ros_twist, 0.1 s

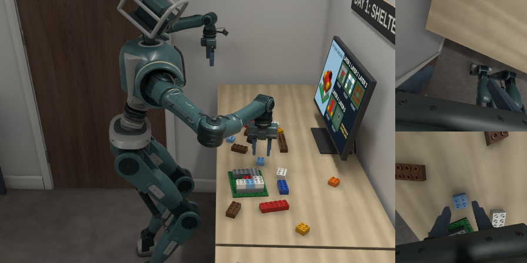R 428 -300 55, 1 -1 -100, 96 -29 1, 44. L 332 398 202, 1 0 -100, 0 -100 0, 110. Base. Camera 3 -1720 934, 11 87 -47, 99 -13 -1

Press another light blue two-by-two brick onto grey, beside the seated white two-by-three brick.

right_twist: {linear: {x: 0.000, y: 0.000, z: 0.000}, angular: {x: 0.00, y: 0.00, z: 0.00}}
right_gripper: {position: 0.044}
left_twist: {linear: {x: 0.000, y: 0.000, z: 0.000}, angular: {x: 0.00, y: 0.00, z: 0.00}}
left_gripper: {position: 0.110}
cmd_vel: {linear: {x: 0.000, y: 0.000}, angular: {z: 0.00}}
